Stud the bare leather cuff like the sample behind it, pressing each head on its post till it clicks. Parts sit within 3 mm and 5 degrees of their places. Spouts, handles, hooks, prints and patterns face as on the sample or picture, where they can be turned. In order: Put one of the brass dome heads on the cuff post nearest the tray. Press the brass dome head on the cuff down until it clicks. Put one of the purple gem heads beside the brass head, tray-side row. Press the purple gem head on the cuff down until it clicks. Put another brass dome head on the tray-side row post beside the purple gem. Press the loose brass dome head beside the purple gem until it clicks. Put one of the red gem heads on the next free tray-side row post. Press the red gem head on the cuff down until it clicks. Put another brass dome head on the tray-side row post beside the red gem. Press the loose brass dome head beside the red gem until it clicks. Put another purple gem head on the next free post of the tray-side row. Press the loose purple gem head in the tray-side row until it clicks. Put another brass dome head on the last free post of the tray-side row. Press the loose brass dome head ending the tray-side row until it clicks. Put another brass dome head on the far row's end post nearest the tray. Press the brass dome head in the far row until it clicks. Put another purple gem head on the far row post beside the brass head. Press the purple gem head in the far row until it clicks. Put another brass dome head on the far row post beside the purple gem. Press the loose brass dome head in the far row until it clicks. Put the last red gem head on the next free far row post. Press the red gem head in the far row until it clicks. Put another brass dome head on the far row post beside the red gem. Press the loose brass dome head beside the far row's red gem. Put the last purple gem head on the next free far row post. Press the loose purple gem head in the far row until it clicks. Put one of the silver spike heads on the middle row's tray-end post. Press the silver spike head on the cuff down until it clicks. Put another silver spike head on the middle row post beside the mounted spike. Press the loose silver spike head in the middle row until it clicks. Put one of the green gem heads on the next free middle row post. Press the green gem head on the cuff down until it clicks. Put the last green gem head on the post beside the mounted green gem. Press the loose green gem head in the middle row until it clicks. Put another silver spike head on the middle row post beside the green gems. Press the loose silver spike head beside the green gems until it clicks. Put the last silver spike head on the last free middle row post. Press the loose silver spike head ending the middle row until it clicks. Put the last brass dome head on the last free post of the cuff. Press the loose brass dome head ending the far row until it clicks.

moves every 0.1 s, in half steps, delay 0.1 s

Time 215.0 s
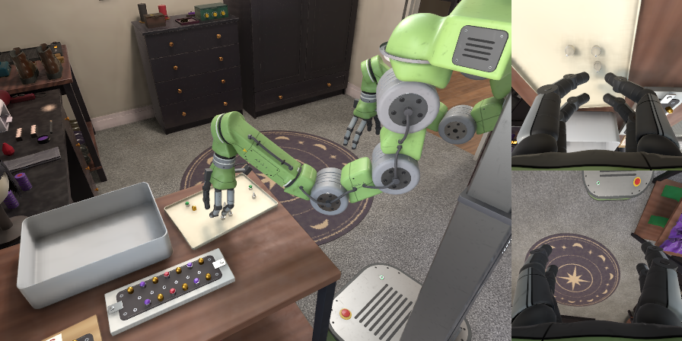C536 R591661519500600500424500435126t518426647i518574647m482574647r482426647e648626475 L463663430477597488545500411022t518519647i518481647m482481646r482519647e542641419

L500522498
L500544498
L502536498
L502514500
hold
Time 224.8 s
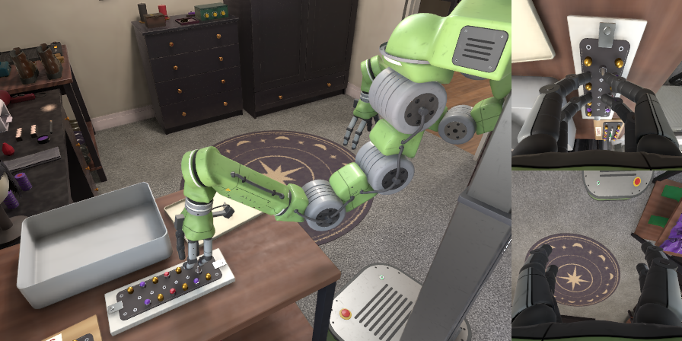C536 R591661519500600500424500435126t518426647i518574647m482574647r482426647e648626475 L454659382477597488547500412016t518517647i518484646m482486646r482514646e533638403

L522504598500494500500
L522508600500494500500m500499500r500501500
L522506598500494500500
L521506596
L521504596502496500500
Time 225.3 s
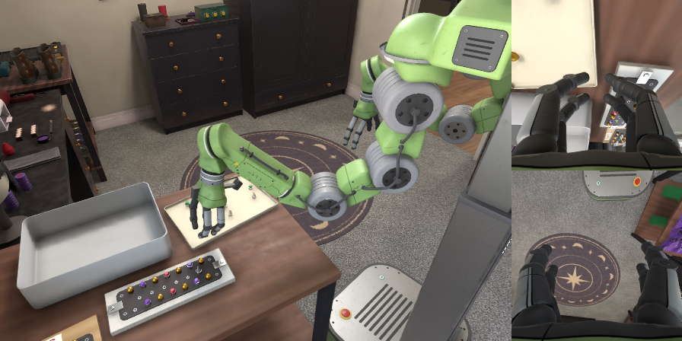C536 R591661519500600500424500435126t518426647i518574647m482574647r482426647e648626475 L459660411478596486552500415021t518519647i518481646m482481646r482519647e538640413

L521504596502494500500
L521504596500494500500
L521504594500494500500
L517506575502492500500
L513508549502492500500
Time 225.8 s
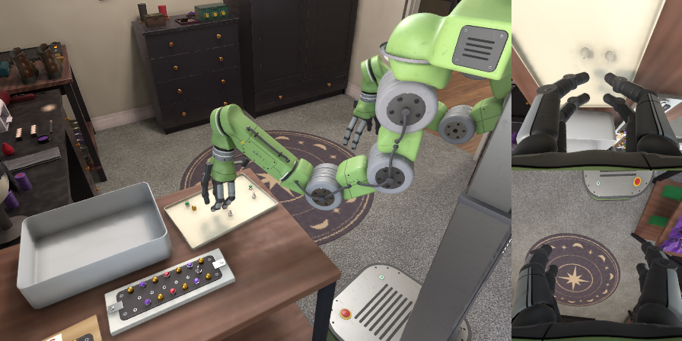C536 R591661519500600500424500435126t518426647i518574647m482574647r482426647e648626475 L464661437479596484557499418022t518519647i518481646m482481646r482519647e540639422

L506504524502494500500
hold
hold
hold
hold
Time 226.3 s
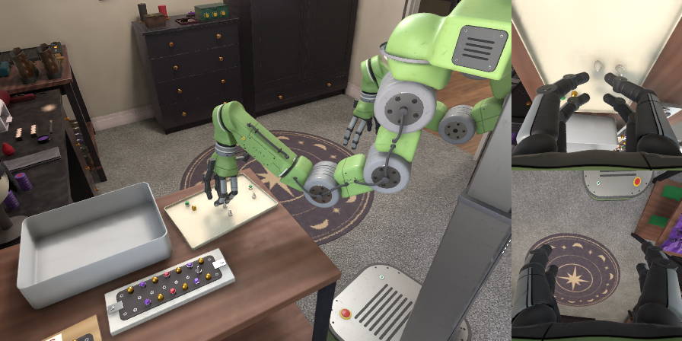C536 R591661519500600500424500435126t518426647i518574647m482574647r482426647e648626475 L464662442479597484560500420022t518519647i518481646m482481646r482519647e539639425

L502500500
L502504500
L502522498
L502540498e510520495
L502532498
L502514498
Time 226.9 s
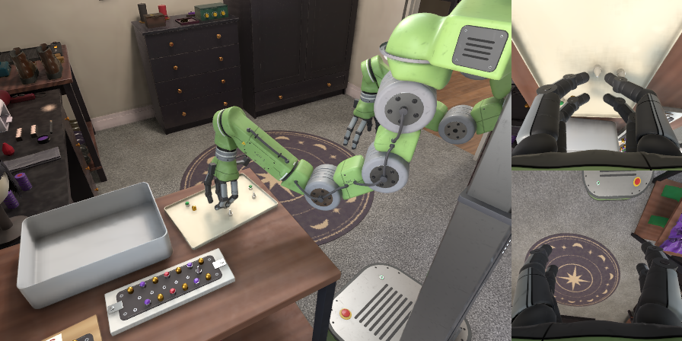C536 R591661519500600500424500435126t518426647i518574647m482574647r482426647e648626475 L464667442479597484560500420022t518519647i518481646m482481646r482519647e540642424

L502502500
hold
hold
hold
Lt500495500i500505500m500505500r500495500
hold
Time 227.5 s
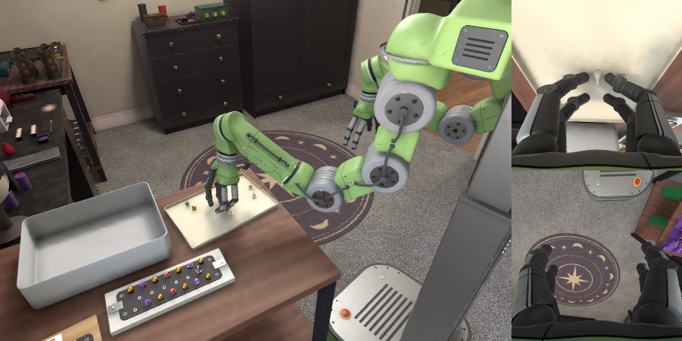C536 R591661519500600500424500435126t518426647i518574647m482574647r482426647e648626475 L464670442479597484560500420021t518518647i518481646m482481646r482519647e541643424

Lt500495500i500505500r500495500
Lt500495500i500505500m500505500r500495500
Lt500495500i500505500m500505500r500495500
Lt500500499i500501500m500505500r500495500
Lt500501499i500500499m500505500r500495500
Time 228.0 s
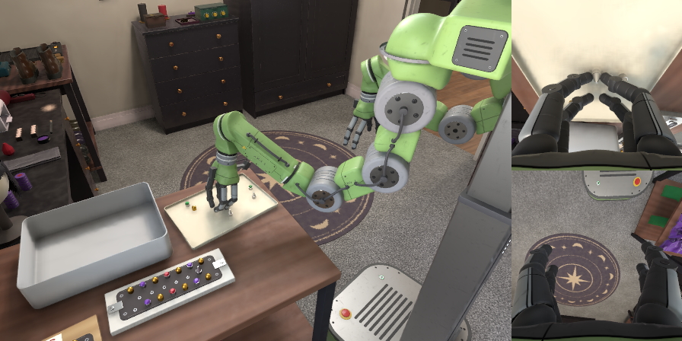C536 R591661519500600500424500435126t518426647i518574647m482574647r482426647e648626475 L464669442479597485560500420010t518512647i518486647m482488647r482512647e541643424

L502500498m500505500r500495500
Lm500505500r500495500
Lt500497499i500505498m500503498r500497498
Lt500496499i500507498m500504497r500495497
Lr500496497
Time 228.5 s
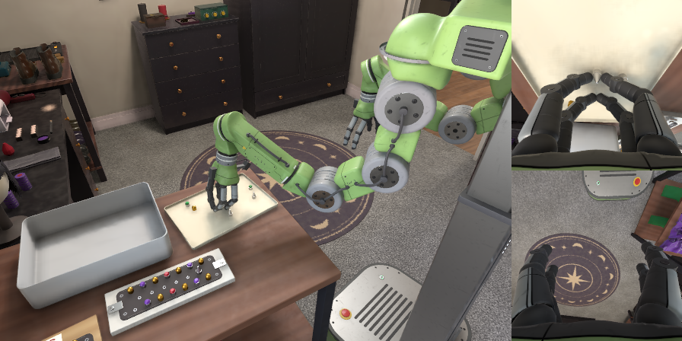C536 R591661519500600500424500435126t518426647i518574647m482574647r482426647e648626475 L464670441479597484560500420010t518513646i518487646m482493646r482507647e541643424

L502494500i500505499
L502484500
L499472492500502500500
L496458480500504500500
L490462455500504500500
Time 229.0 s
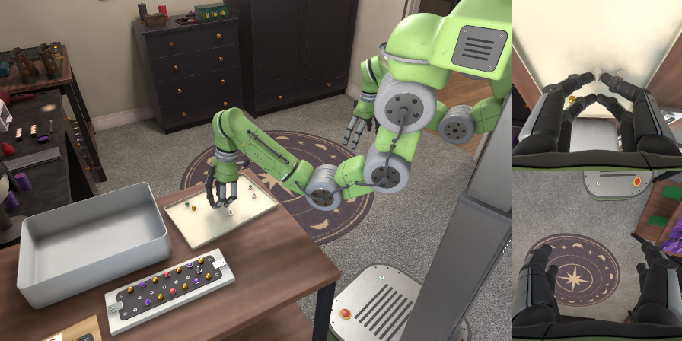C536 R591661519500600500424500435126t518426647i518574647m482574647r482426647e648626475 L464667441479597485560500420009t518513646i518488646m482493646r482506646e540642424

L480476422500506500500
L472488400500506500500
L470492394500506500500
L470494394498506500500
L472492396498504500500
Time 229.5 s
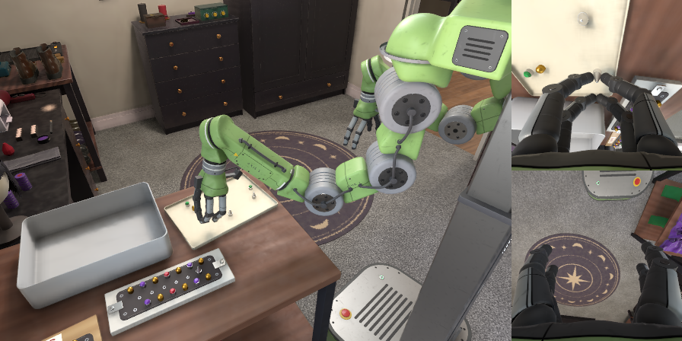C536 R591661519500600500424500435126t518426647i518574647m482574647r482426647e648626475 L458661417479597486555500416009t518513646i518488646m482493646r482506646e537639417

L474490396500504502500t500496498i500505498r500496498
L472486396500506502500i500506498m500505498r500495498
L472488396498506500500t500495498i500507497r500494498
L472492396498506500500i500508497m500506497
L477500410498506502500m500507497r500493497
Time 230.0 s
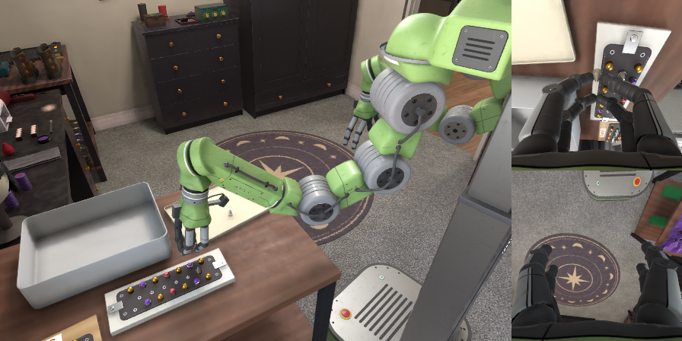C536 R591661519500600500424500435126t518426647i518574647m482574647r482426647e648626475 L451659391478597487551500414008t518512646i518488646m482493646r482506646e531637406

L484506435498508502500
L492506463500508502500t500495498
L499500486
L502498498498502500500
L502498502
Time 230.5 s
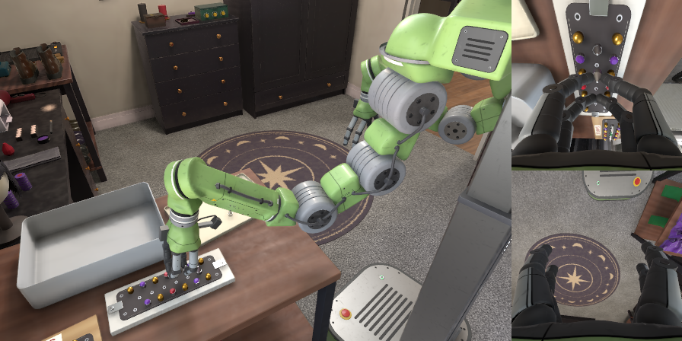C536 R591661519500600500424500435126t518426647i518574647m482574647r482426647e648626475 L446660376477597489545501411007t518512646i518489646m482494645r482506646e527635399

hold
hold
hold
L502512500
L500526500
L500526500
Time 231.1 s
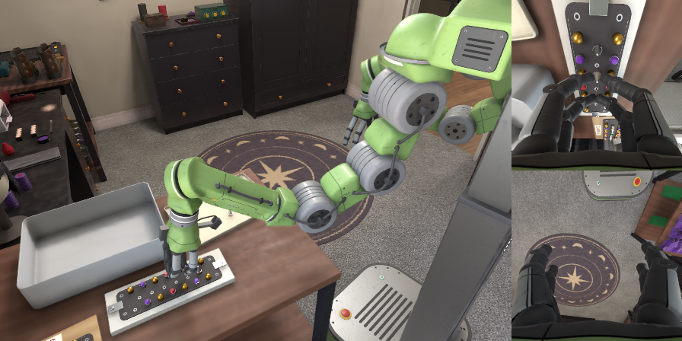C536 R591661519500600500424500435126t518426647i518574647m482574647r482426647e648626475 L446661376477597488545500411007t518512646i518489646m482494645r482506646e527636400

L502516500
L502506500
L502500500
hold
hold
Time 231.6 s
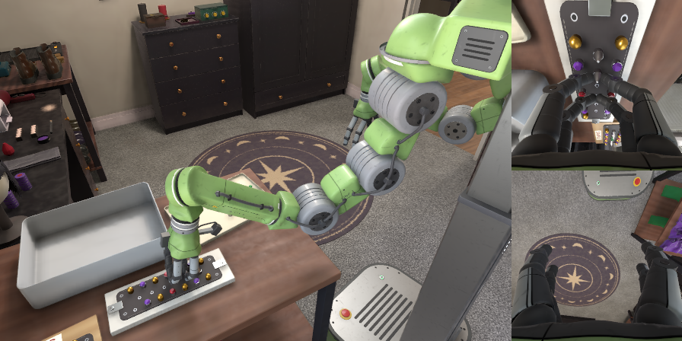C536 R591661519500600500424500435126t518426647i518574647m482574647r482426647e648626475 L446665376477597488545500411007t518512646i518489646m482494645r482506646e528638400

hold
Lt500498499i500504499m500503499r500497499
L502496500t500499500i500500501m500501500r500499500
Lt500501500i500499500m500499500r500501500
L504496500t500502500i500498500m500498500r500502500
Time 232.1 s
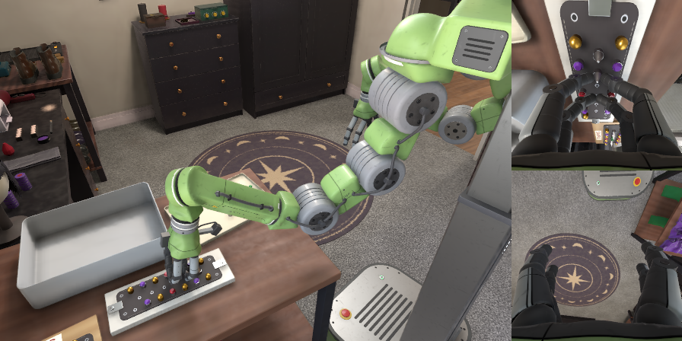C536 R591661519500600500424500435126t518426647i518574647m482574647r482426647e648626475 L446665376477597488545500411008t518512646i518488646m482493646r482506646e528638400

L506488501t500503500i500498500m500498500r500502500
L506482501t500503500i500497500m500497500r500503500
L504486502i500497500m500493500r500508500
Lr500508500
Lm500494500
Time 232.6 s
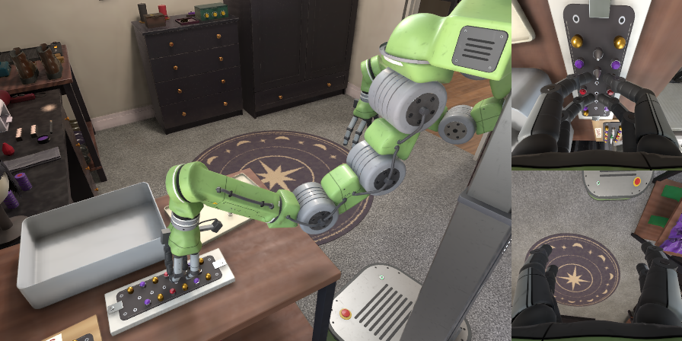C536 R591661519500600500424500435126t518426647i518574647m482574647r482426647e648626475 L447663376477597488545500411015t518516646i518485647m482489646r482510646e528637400

Li500499500m500497501
Lt500498500i500503500m500502501r500498500
Lt500496500i500505500r500496500
L504496500m500505500
Lt500496500i500505500m500506500r500496500
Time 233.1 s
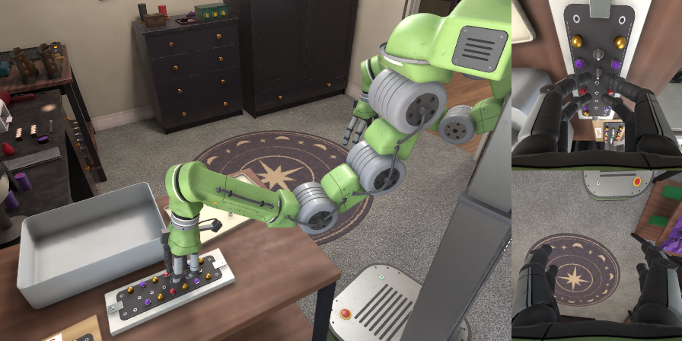C536 R591661519500600500424500435126t518426647i518574647m482574647r482426647e648626475 L446663376477597488545500411013t518515646i518486647m482486647r482514646e528637400

Lt500496500i500505500m500505500r500496500
Lt500496500i500505500m500505500r500496500
Lt500496501i500505500m500506500r500496501
Lt500501500i500501500r500496500
Lt500501500r500495500
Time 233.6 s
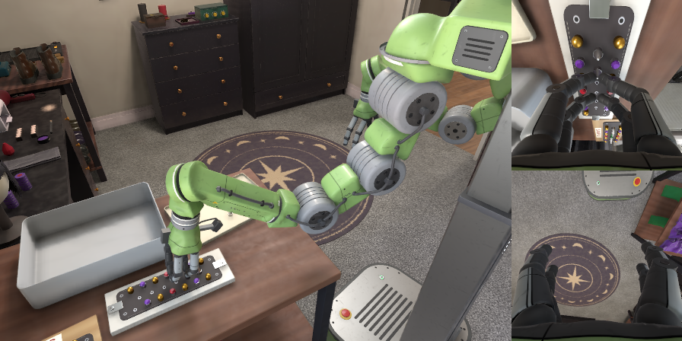C536 R591661519500600500424500435126t518426647i518574647m482574647r482426647e648626475 L447663376477597488545500411002t518510646i518491647m482492647r482509646e528637400

L502500500t500490495i500515493m500513493r500487493
Lt500480490i500527485m500526484r500475485
Lt500474485i500535476m500535475r500467476
L502500500m500533476
L502514500m500533476r500468478
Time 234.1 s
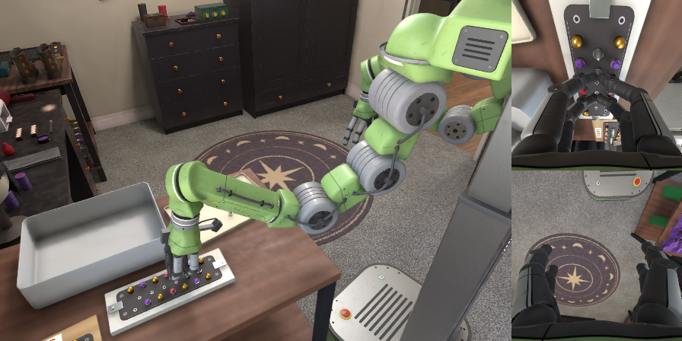C536 R591661519500600500424500435126t518426647i518574647m482574647r482426647e648626475 L447663376477597488545500411000t518507646i518494646m482496646r482505646e528637400

L504528500i500534477
L504544500
L504556500
L502556500
hold
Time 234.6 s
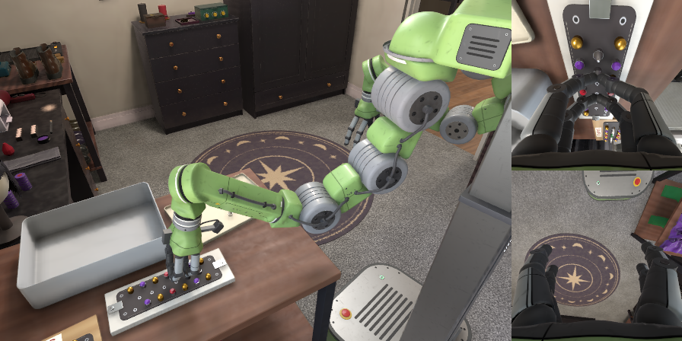C536 R592661519499600500424499435126t518426647i518574647m482574647r482426647e648626475 L447664376475596488545500411000t518507645i518493645m482496646r482505645e528638400

hold
L502528498t501481491i500529484m500527483r500474484
L502502500t501484493i500524488m500522487r500479488
L502492500t501487495i500521491m500519490r500483491
L502488500t500489495i500517492m500516491r500485492
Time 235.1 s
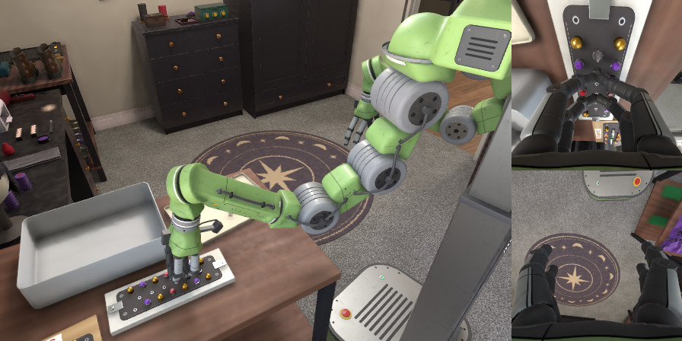C536 R591661519500600500424500435126t518426647i518574647m482574647r482426647e648626475 L447663376477597489545500411000t518507645i518494645m482496646r482506645e528637400

Lt500490496i500515493m500514493r500487494
Lt500491496i500514494m500513494r500488495
Li500513494m500512494r500489495
L502492500i500512494m500511494r500490495
Lt500492496i500512494
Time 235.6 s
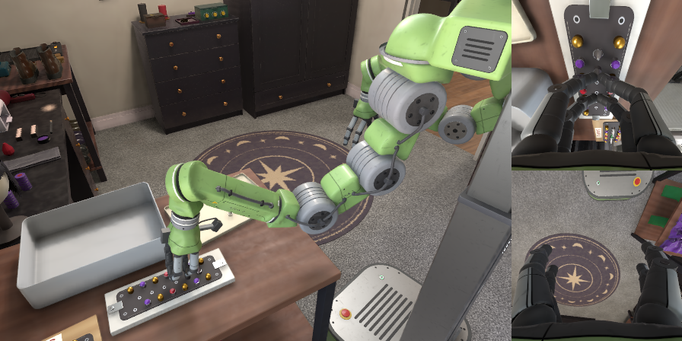C536 R591661519500600500424500435126t518426647i518574647m482574647r482426647e648626475 L447663376477597488545500411000t519508646i518494647m482495646r482507646e528637400

Li500511495m500510495r500490496
Lt499496498i501506497m500507496r500493497
Lt500497499i500507497m500508496r500492497
Lt500499500i500503499m500505498r500496498
Lm500505498
Lt500501500i500501500m500503499r500498499
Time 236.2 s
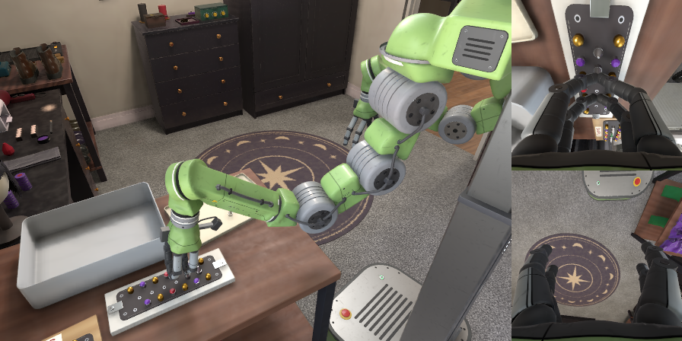C536 R591661519500600500424500435126t518426647i518574647m482574647r482426647e648626475 L447662376477597488545500411000t518506645i518496645m482495646r482507646e528636400

Lt500507501i500493501m500495500r500505500
L504500500t500515501i500484501m500486500r500513500
Lt500516501i500481501m500483500r500515500
L502492500i500486501r500512501
L502486500r500506501
L505482506
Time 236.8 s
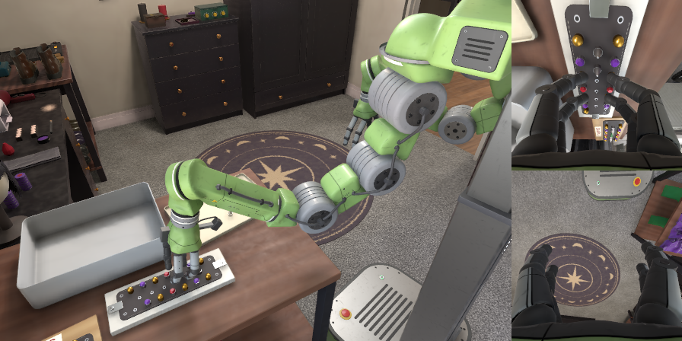C536 R591661519500600500424500435126t518426647i518574647m482574647r482426647e648626475 L447661376477597488545500411028t518522646i518479646m482479646r482522646e528636400

L512482519
L522486540
L533492567
L538498585
L541502590
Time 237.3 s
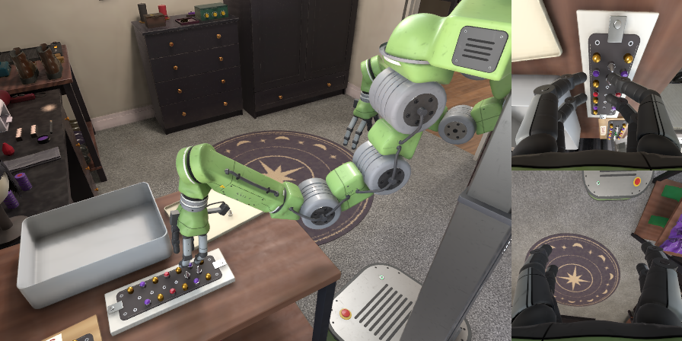C536 R591661519500600500424500435126t518426647i518574647m482574647r482426647e648626475 L452658387477596488545500411030t518523646i518478647m482477646r482523647e531637404

L543504590
L543504590
L541504588
L541504588
L543502588
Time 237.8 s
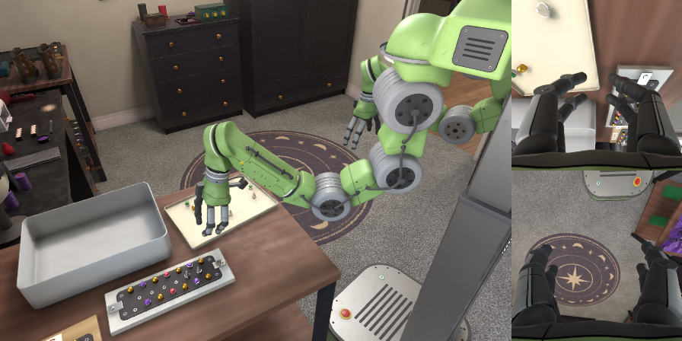C536 R591661519500600500424500435126t518426647i518574647m482574647r482426647e648626475 L462659412477596488545499411030t518523646i518477647m482477646r482523647e541640413

L543502590
L543502590
L541502588
L541502588
L541502588
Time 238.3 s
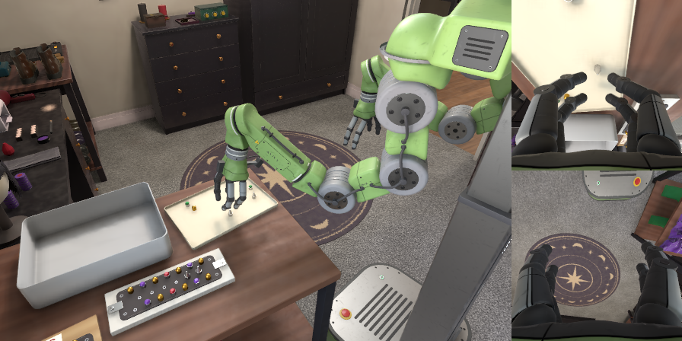C536 R591661519500600500424500435126t518426647i518574647m482574647r482426647e648626475 L473660437477596488545499411030t518523646i518477647m482477646r482523647e547640420

L541504588
L541502588
L538504579
L528508558
L517506534
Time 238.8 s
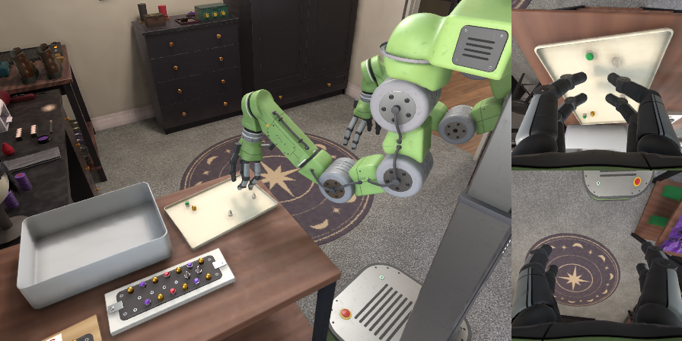C536 R591661519500600500424500435126t518426647i518574647m482574647r482426647e648626475 L482662461477596487545499411030t518523646i518477647m482477646r482523647e551638427

Le515470490
L502500500
hold
Le515468487
Le515468487
Le515468487
